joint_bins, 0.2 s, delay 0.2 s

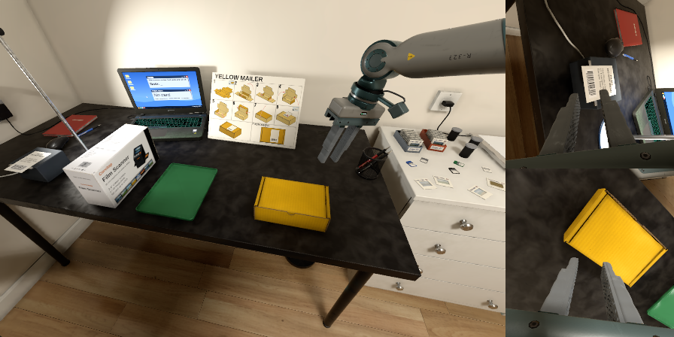R joints 121 23 -124 88 -51 64 18, 655 -91 195, 0 20 -98, -50 85 18, 34. L joints 146 113 -118 77 -101 58 -120, 445 924 144, 75 26 -61, 63 0 77, 30. Torso joints 565. Base. Head 12 40. Camera 137 20 560, 75 16 -64, 21 -98 0

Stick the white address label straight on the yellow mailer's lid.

128 128 128 128 128 128 128 68 138 128 107 116 147 106 111 59 128 128 128 128 128 128
